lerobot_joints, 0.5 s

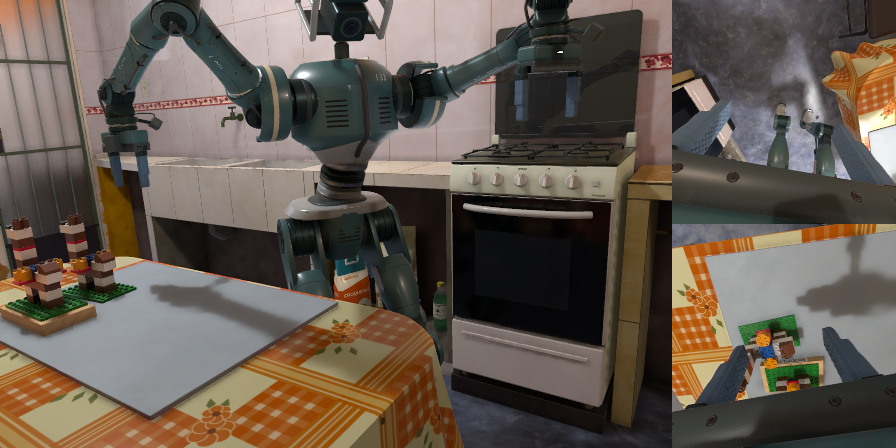R joints -42 147 -107 123 61 60 -104, -19 -546 264, 0 0 -100, 77 63 0, 80. L joints 116 37 -102 81 -70 98 -137, 515 213 374, 0 0 -100, 0 -100 0, 110. Torso joints 391. Base. Camera 1267 -522 411, -91 35 -23, 37 93 -6
{"right_j1.pos": -42.4, "right_j2.pos": 146.7, "right_j3.pos": -107.0, "right_j4.pos": 122.8, "right_j5.pos": 61.5, "right_j6.pos": 60.3, "right_j7.pos": -103.8, "right_grip.pos": 73, "left_j1.pos": 116.1, "left_j2.pos": 37.1, "left_j3.pos": -101.7, "left_j4.pos": 80.6, "left_j5.pos": -70.3, "left_j6.pos": 97.6, "left_j7.pos": -137.3, "left_grip.pos": 100, "t1.pos": 390.6, "forward.pos": 0.0, "left.pos": 0.0, "turn_left.pos": 0.0}

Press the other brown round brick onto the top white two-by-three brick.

{"done": true}
